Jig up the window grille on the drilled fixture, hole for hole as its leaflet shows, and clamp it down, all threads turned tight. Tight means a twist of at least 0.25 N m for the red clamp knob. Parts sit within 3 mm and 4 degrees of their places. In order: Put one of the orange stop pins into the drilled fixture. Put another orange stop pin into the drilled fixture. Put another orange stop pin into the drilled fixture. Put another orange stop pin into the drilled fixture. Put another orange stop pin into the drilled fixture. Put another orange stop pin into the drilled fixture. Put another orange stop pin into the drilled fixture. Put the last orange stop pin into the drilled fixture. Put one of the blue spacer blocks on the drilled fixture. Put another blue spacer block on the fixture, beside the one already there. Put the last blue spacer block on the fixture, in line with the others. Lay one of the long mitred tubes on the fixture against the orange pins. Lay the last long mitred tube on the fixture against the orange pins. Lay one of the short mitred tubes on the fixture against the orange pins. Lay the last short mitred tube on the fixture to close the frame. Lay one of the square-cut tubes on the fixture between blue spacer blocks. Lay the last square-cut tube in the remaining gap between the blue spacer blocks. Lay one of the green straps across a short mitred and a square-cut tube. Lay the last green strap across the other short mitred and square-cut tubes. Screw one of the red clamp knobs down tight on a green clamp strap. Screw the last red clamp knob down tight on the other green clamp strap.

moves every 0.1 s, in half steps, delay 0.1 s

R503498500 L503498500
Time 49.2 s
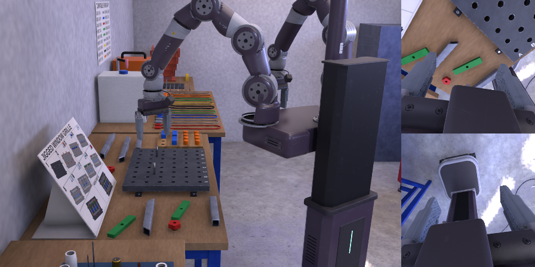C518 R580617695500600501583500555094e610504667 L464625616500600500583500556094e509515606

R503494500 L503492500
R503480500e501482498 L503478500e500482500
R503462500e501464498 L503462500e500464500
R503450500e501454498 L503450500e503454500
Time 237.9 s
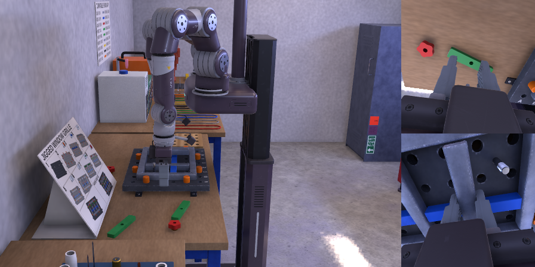C518 R470666688500600499496501600025e463540681 L476654584500600500496500600035e481527592

R503508502
R502506501
R502506501
R502508501
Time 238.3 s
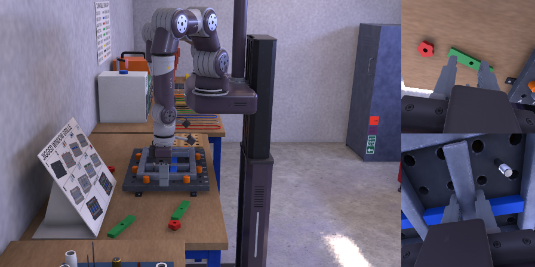C518 R470669688500600499496501600025e462542681 L476654584500600500496500600035e481527592

R502508501
R502508501
R502506501
R500506503
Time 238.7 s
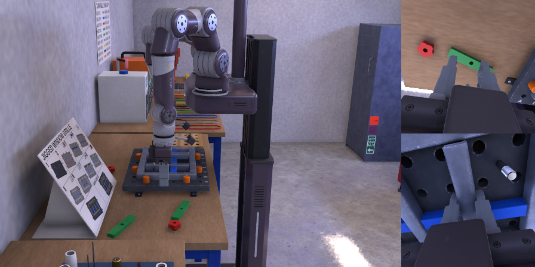C518 R470671688500600499496501600025e462544681 L476654584500600500496500600035e481527592

R500508503
R503508502
R502506501e497510490 Le501500498
hold
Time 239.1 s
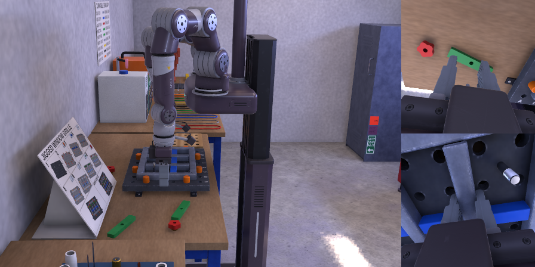C518 R470673688500600500496500600025e461547680 L476654584500600500495500600035e481527592

hold
R503498502
hold
R502500501500500500510
hold
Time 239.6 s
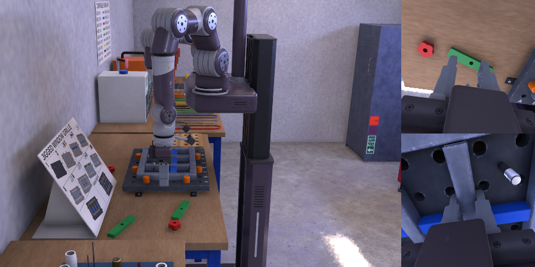C518 R470673688500600499496501600029e461547679 L476654584500600500496500600035e481527592

hold
hold
R502496504 L500498500500498500509
R502482504 L494498495500490500500
R502464504 L483498490500480500500
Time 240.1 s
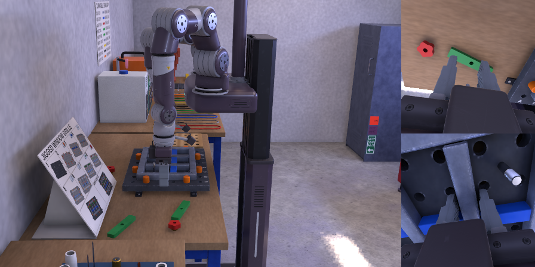C518 R470673688500600499496501600035e461546680 L476654583500600500494500600044e480527591

R498448513 L470500480500468500500
R495438526 L461500472500460500500
R493440532 L460500470500458500500
R494458538 L465500477499464502500
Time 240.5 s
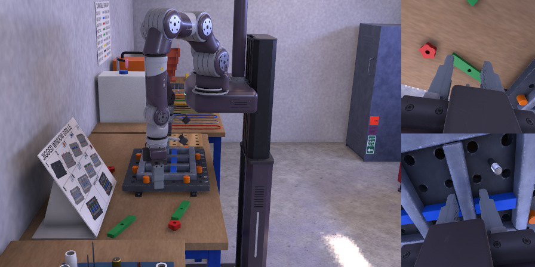C518 R469663691500600499496501600035e461537683 L470654579500600500473500596044e474528587

R494476542 L473502480499470502500
R494484545 L477502483499472502500
R494484545 L476502485499472502500
R491484556 L467504478500466500500
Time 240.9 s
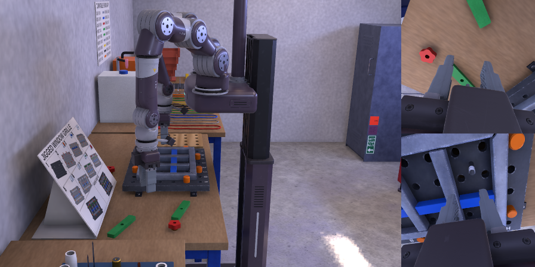C518 R467657699500600499496501600035e457531692 L463655574500600500451500587044e470529585

R487488582 L453514466500452500500
R486492607 L442526457499440502500
R487494615 L438542456499436502500
R492498616 L446554462499442502500
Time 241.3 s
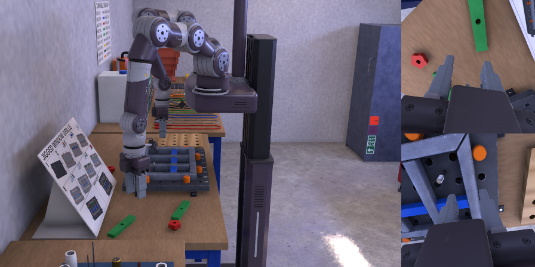C518 R464654715500600499496501600035e447529711 L453659567501600500424500565044e467535584

R497500615 L465560474499460502500
R501498617 L482556484499478502500
R503498617 L494540495499490502500
R506500616 L500522500
